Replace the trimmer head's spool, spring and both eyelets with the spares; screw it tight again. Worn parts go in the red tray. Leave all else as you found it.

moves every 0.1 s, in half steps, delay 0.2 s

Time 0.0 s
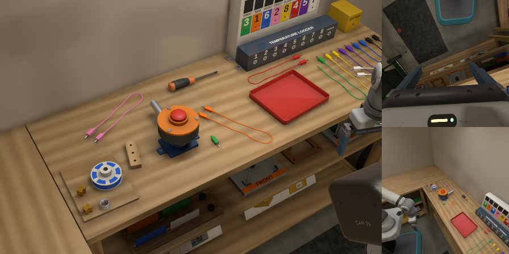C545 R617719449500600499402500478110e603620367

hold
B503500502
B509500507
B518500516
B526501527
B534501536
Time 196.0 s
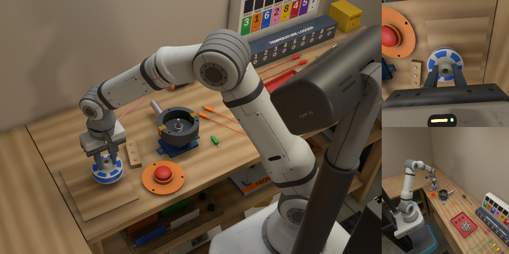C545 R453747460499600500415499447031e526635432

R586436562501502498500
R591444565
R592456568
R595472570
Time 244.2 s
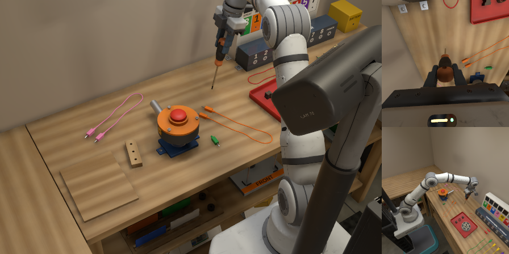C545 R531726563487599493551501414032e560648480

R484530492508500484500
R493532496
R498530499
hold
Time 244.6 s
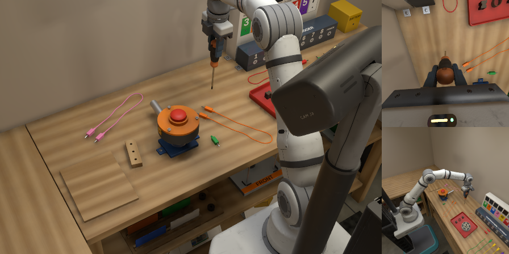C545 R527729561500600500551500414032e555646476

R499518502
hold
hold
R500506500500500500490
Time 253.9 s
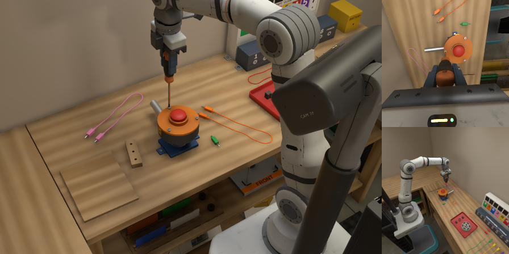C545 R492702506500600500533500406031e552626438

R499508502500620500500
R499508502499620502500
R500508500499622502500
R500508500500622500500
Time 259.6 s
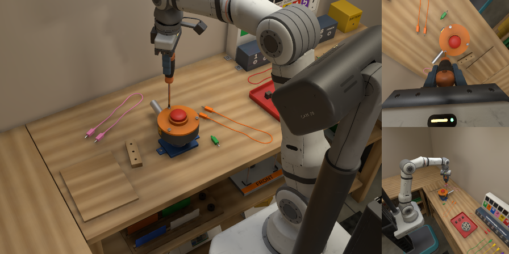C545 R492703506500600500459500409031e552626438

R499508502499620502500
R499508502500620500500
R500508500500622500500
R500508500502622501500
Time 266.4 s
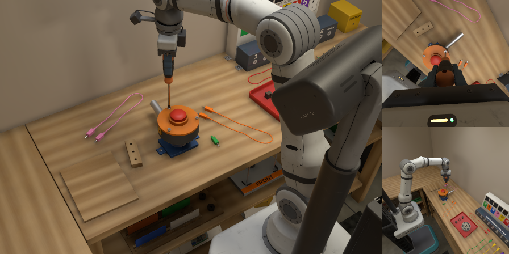C545 R493703506500600500507500600031e553626438

R500492500501456498500
R500492500500416500500
R500496500500392500500
R500498500500384500500
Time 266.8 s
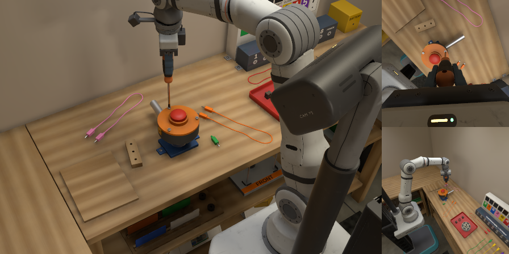C545 R493702506500600500476500597031e553626438

R500498500500382500500
R500498500500382500500
R500500500501382498500
R500500500501382498500
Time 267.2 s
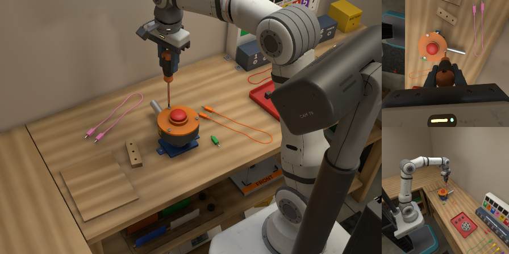C545 R492702506500600500406500535031e553626438

R498498499499382497500
R500498500498382499500
R500500500500382500500
R500500500500382500500
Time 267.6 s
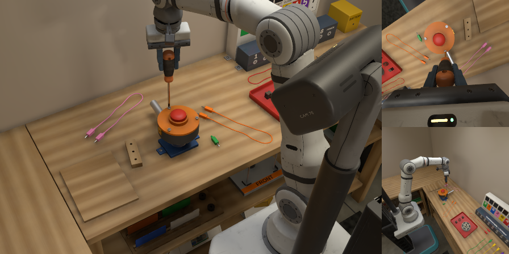C545 R492702506500600500408500461031e552626438

R499498497501382498500
R498500499501382498500
R500500500500380500500
R502500501500380500500
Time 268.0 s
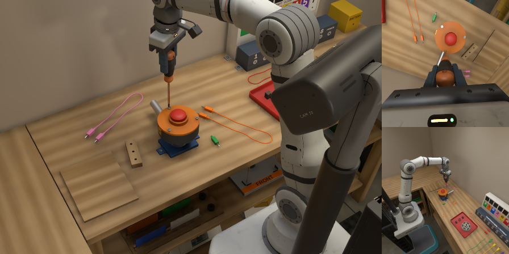C545 R492702506500600500470500405031e552626438

R501498498500382500500
R501498498501382498500
R501498498501382498500
R500500500500382500500
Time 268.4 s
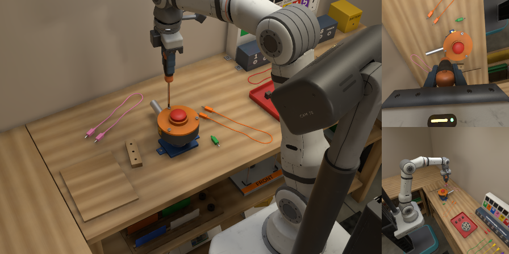C545 R492702506500600500554500416031e553626438

R500502500500386500500
R500506500500396500500
R500510500500434500500
R500512500500482500500
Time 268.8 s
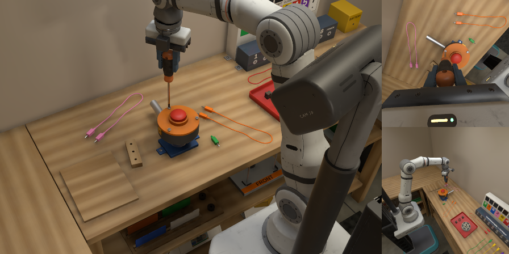C545 R492702506500600500598500482031e553626438

R500508500500540500500
R500508500500586500500
R500508500499610502500
R500508500499618502500
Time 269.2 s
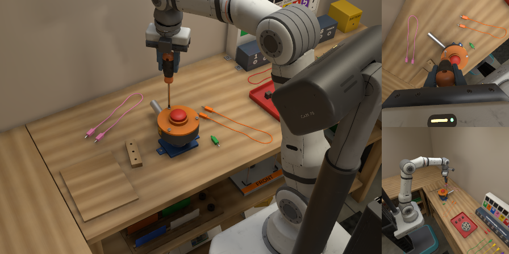C545 R492703506500600500589500454031e552626438

R500508500499622502500
R497508501497622501500
R497508501499620502500
R498508499499620502500
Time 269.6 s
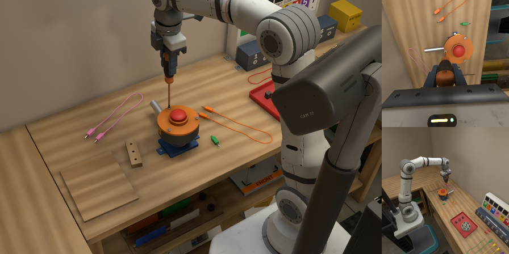C545 R492703506500600500533500405031e552626438

R500508500499622502500
R499508502499622502500
R499508502499620502500
R500508500499620502500
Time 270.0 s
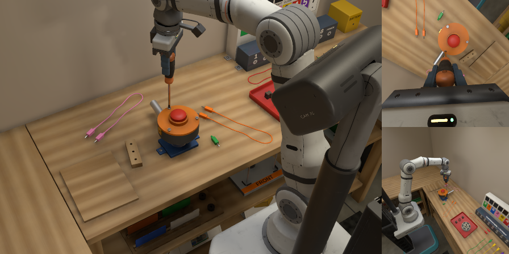C545 R492703506500600500449501414031e552626438

R500508500499622502500
R500508500499622502500
R499508502499620502500
R499508502499620502500
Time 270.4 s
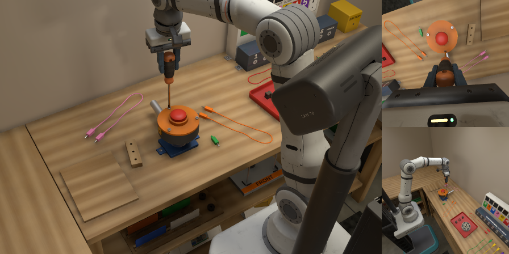C545 R492703506500600500401500484031e552626438

R500508500499622502500
R500508500502622501500
R500508500502622501500
R499508502499620502500
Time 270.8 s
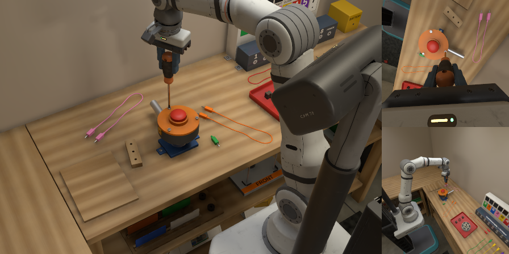C545 R493703506500600500424500565031e552626438

R499508502499616502500
R500508500500606500500
R500508500502568501500
R500508500500528500500
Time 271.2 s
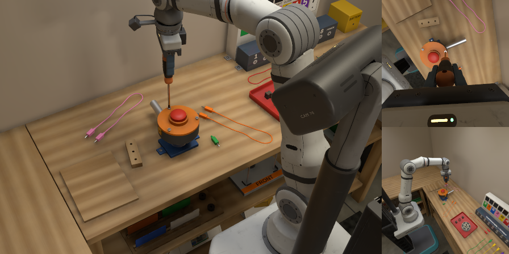C545 R492703506500600500495500600031e552626438

hold
hold
R500502500
R500496500500494500500
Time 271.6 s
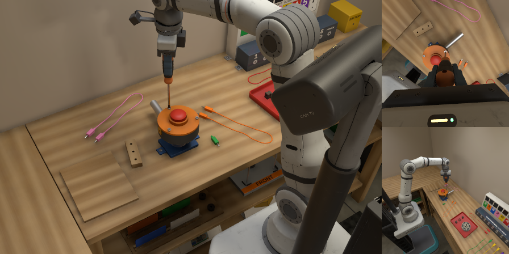C545 R492703506500600500507500600031e552626438

R500492500500456500500
R500492500500416500500
R500494500500392500500
R500498500500384500500
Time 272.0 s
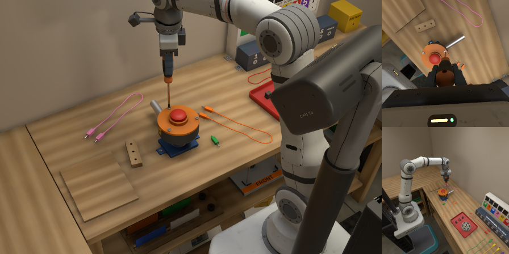C545 R492702506500600500476500597031e553626438

R500498500500382500500
R500500500501382498500
R499500502501382498500
R500500500500382500500
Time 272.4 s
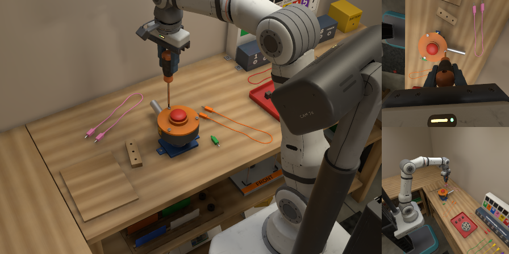C545 R492702506500600500411500545031e553626438

R500498500500382500500
R500498500501382498500
R498500499501382498500
R498500499499382497500
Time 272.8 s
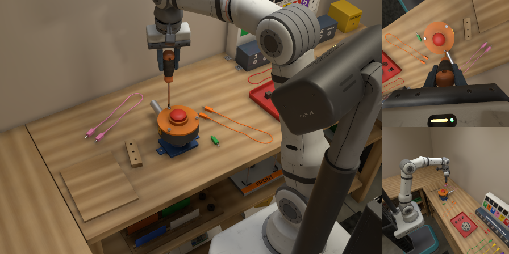C545 R492702506500600500408500461031e553626438

R501500498498382499500
R501500498500382500500
R501498498500382500500
R500498500501380498500
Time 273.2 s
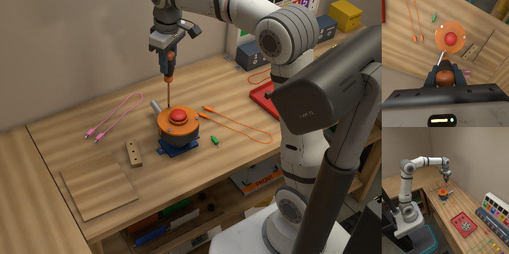C545 R492702506500600500470500405031e552626438

R500500500501380498500
R500500500500382500500
R501498498500382500500
R501500498500382500500
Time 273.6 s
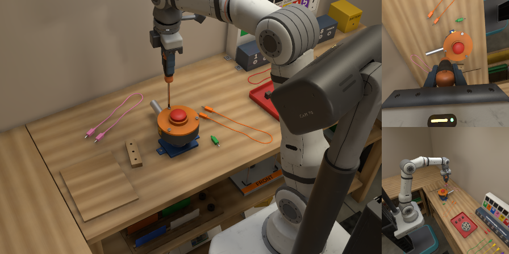C545 R492702506500600500554500416031e552626438

R501502498500386500500
R502504501500396500500
R502508501500434500500
R500512500
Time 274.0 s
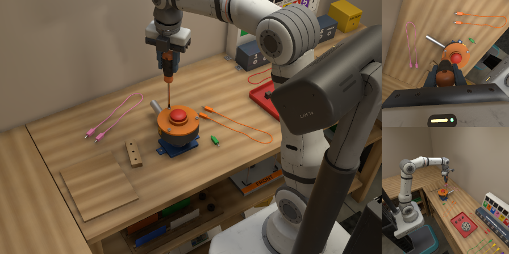C545 R492702506500600500598500482031e553626438

R499508497500496500500
R498508499
hold
R500508500
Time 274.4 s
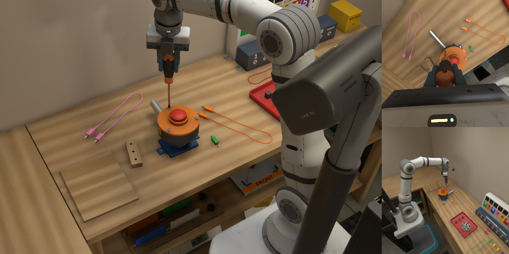C545 R492703506500600501600500493031e552626438

R500508500500506500500
R500508500500536500500
R500508500500568500500
R500508500499584502500
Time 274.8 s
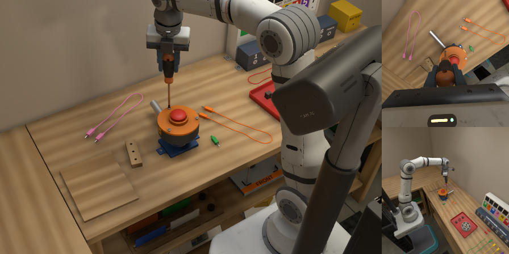C545 R492703506500600501599500483031e552626438

R497508501499588502500
R497508501497588501500
R497508501500588500500
R498508499499588502500
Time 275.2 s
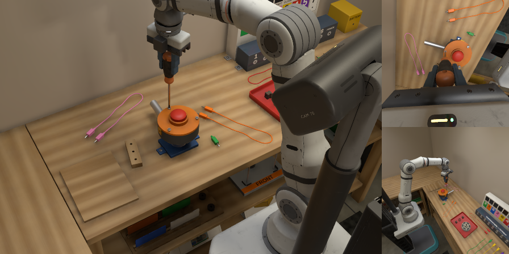C545 R492703506500600500571500430031e552626438

R500508500499588502500
R499508502499588502500
R499508502499588502500
R499508502499586502500
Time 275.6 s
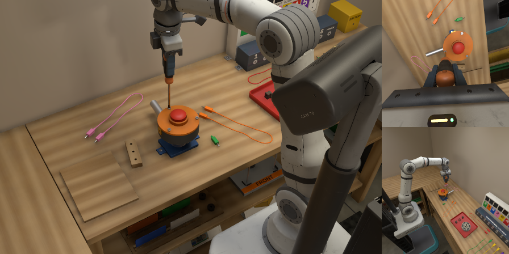C545 R492703506500600500516500401031e552626438

R498508499499588502500
R498508499499588502500
R498508499499588502500
R499508502499590502500
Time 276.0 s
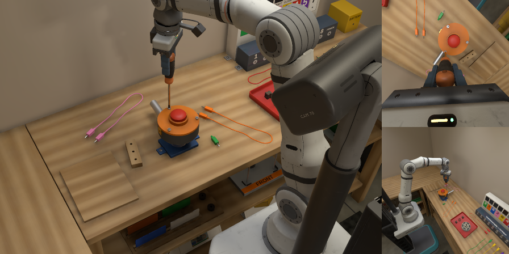C545 R492703506501600501456501410031e552626438

R499508502499588502500
R500500500500494500500
hold
R500500500
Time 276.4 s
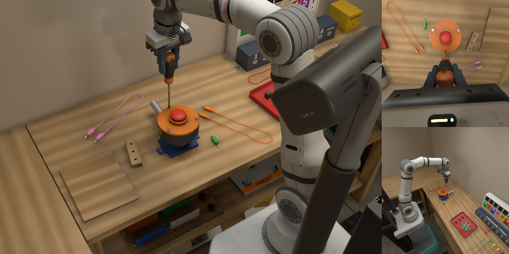C545 R492703506501600500427501432031e552626438

hold
hold
R500488500
R500478500499492502500
R494470494499454502500
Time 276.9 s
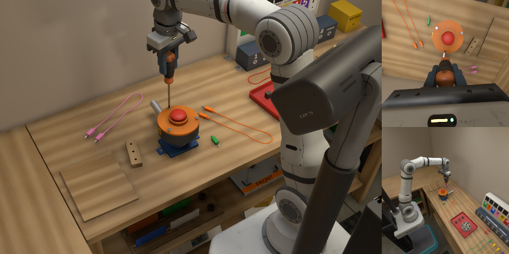C545 R492703506501600500433501426031e552626438

R488476485500416500500
R479488474501396498500
R478492461501392498500
R485496447500392500500
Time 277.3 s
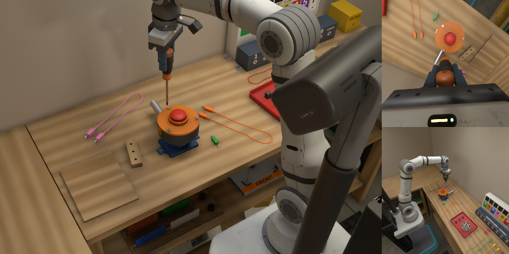C545 R490698504500600500478500403031e552626436

R495498439500394500500
R508498441500394500500
R522498445500392500500
R531502456500392500500
